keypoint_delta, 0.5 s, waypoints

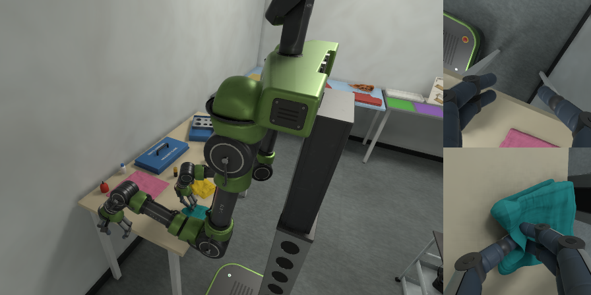R -111 986 889, 30 94 -16, 83 -34 -44, 0, tips 0 -3 144, 12 11 146, -12 11 147. L -372 853 620, 0 100 0, -100 0 6, 50, tips 0 34 145, 12 -33 147, -12 -33 147. Base. Camera 1014, 3 56 83, 100 -6 0

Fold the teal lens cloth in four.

R448505525515495492514492493t500528481i500477488m500476488 L500500500495500501504500500t500500500i500499500m500500500 B500500500
